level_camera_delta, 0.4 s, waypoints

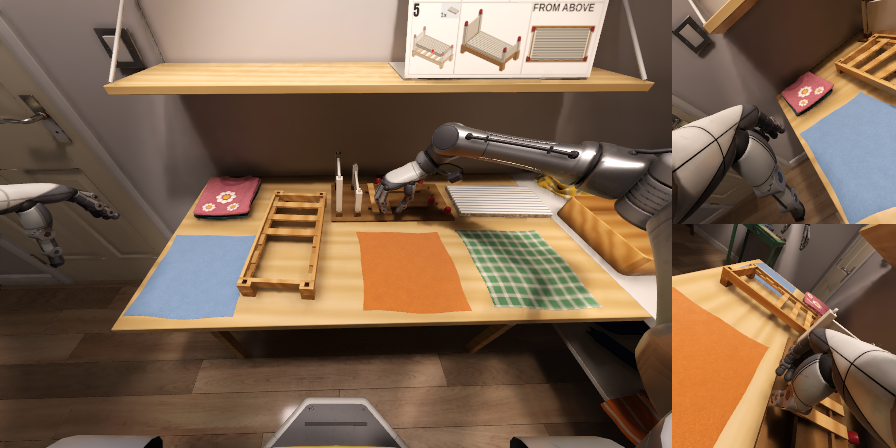R 168 444 506, -1 100 0, -100 -1 5, 23, tips 15 31 135, 25 70 136, 7 70 135, -11 71 131. L -494 330 297, 0 100 0, 0 0 -100, 104, tips 9 10 133, 25 -112 135, 6 -113 135, -11 -113 131. Base. Head 0 45. Camera 1290, 0 71 70, 100 0 0

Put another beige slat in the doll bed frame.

R503516609501492499501t500499500m500500500r500500500 L500500500 B500500500
